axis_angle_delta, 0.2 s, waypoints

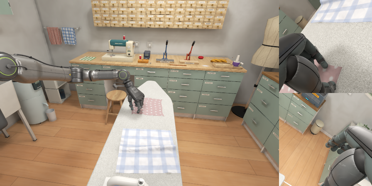R 709 45 1567, 0 0 -100, 100 0 0, 114, tips 18 -13 147, 25 124 148, 5 125 149, -15 125 145, -33 123 122. L 553 618 897, 0 0 -100, -84 55 0, 20, tips 18 -29 148, 18 -82 149, 7 -52 89, -12 -48 79, -25 -46 71. Camera 686 -169 1469, -11 87 -48, 99 14 1

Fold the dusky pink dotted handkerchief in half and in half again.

right position: 0.0 0.0 0.0; rotation: 0.71 -0.70 0.13 0.1
left position: -0.1 0.0 -0.3; gripper: 2.0; thumb: 0.0 0.0 0.0; index: 0.0 0.0 0.1; middle: 0.0 0.0 0.0; ring: 0.0 0.0 0.0; little: 0.0 0.0 0.0
